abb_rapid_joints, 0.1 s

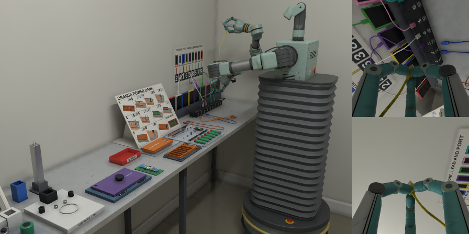R joints 71 24 -33 133 43 -119 -69, 570 -170 610, 99 1 16, 13 51 -85, 9, tips 0 -6 133, 13 8 133, -14 8 133. L joints 76 14 -94 113 64 -115 138, 557 -11 191, 75 -4 -65, -66 -5 -75, 7, tips 0 10 131, 12 -5 133, -11 -5 132. Torso joints 385. Base. Camera -487 2041 679, 53 -80 -29, -84 -55 0
T_ROB_R: MoveAbsJ [71.1,23.8,-32.8,133.5,43.5,-119.4,-68.7], vmax, fine, tool0;
T_ROB_R: g_MoveTo 9.1;
T_ROB_R: Set_thumb [0.0,-6.1,132.7];
T_ROB_R: Set_index [13.3,7.7,133.3];
T_ROB_R: Set_middle [-13.9,8.2,132.7];
T_ROB_L: MoveAbsJ [76.4,14.3,-94.0,113.1,64.2,-115.2,138.5], vmax, fine, tool0;
T_ROB_L: g_MoveTo 7.2;
T_ROB_L: Set_thumb [0.0,9.6,131.3];
T_ROB_L: Set_index [11.7,-5.3,132.9];
T_ROB_L: Set_middle [-11.3,-5.1,132.4];
Set_torso [385.2];
Set_base [0.0,0.0,0.0];

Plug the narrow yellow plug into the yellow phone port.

T_ROB_R: MoveAbsJ [61.8,20.9,-20.7,135.8,54.6,-128.8,-53.1], vmax, fine, tool0;
T_ROB_R: g_MoveTo 6.7;
T_ROB_R: Set_thumb [0.0,10.0,118.7];
T_ROB_R: Set_index [-11.7,-6.3,107.4];
T_ROB_R: Set_middle [9.1,-5.4,110.7];
T_ROB_L: MoveAbsJ [79.1,18.1,-93.8,115.7,67.9,-114.5,136.6], vmax, fine, tool0;
T_ROB_L: g_MoveTo 5.0;
T_ROB_L: Set_thumb [0.0,-5.1,119.8];
T_ROB_L: Set_index [-12.1,6.7,111.3];
T_ROB_L: Set_middle [11.6,6.7,111.8];
Set_base [-0.2,0.0,0.0];
